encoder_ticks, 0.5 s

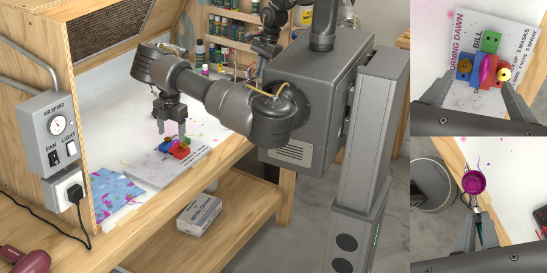R joints 124 73 -116 137 -74 12 -93, 371 -373 196, 10 21 -97, 92 -39 1, 11. L joints 96 -7 -113 75 -69 12 77, 531 -24 81, 0 0 -100, -99 11 0, 75. Torso joints 726. Base. Camera -316 1232 1025, 42 -73 -53, -87 -49 -1
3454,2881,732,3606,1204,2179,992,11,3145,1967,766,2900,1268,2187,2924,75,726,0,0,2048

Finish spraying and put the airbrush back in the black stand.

3487,3030,781,3451,1185,2220,519,0,3144,1967,765,2898,1269,2188,2922,75,726,0,0,2048
